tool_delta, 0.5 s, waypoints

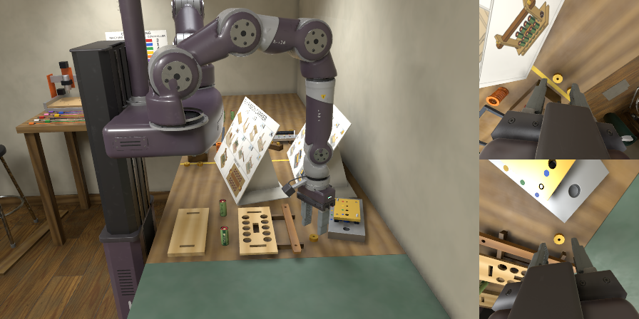R 187 575 889, 0 100 0, 59 0 -81, 48. L -186 560 1438, 0 100 0, -81 0 -58, 47. Base. Camera 1488, -1 39 92, 100 3 0

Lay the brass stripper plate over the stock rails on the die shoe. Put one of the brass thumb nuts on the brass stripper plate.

R500500525500500500489 L496497509500500515494 B500500500
